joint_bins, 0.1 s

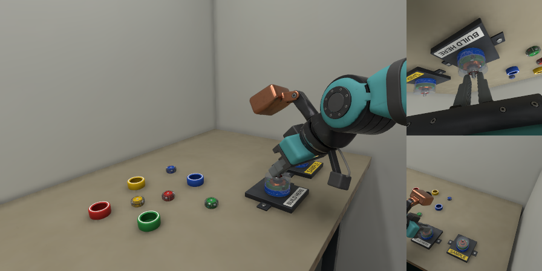R joints 41 -32 141 12 28 -17, 383 -251 65, 58 -37 -73, 54 84 0, 13. Base. Camera 288 268 300, 46 -84 -28, -88 -46 -4

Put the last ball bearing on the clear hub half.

128 125 124 126 135 131 66 128 128 128
